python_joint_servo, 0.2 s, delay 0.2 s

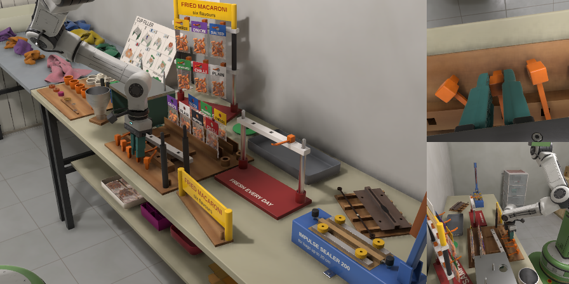R joints -101 62 136 108 -49 -67 -41, 497 128 46, -10 -3 -99, -21 98 -1, 17. Torso joints 593. Base. Camera 41 -1386 882, 39 80 -46, 90 -44 -2
arm.servo_j([-1.760, 1.087, 2.370, 1.894, -0.850, -1.168, -0.720])
arm.gripper.move(0.017)
torso.move(0.593)
base.move(0.000, 0.000, 0.000)

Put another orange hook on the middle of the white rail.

arm.servo_j([-1.761, 1.097, 2.364, 1.913, -0.856, -1.178, -0.726])
arm.gripper.move(0.000)
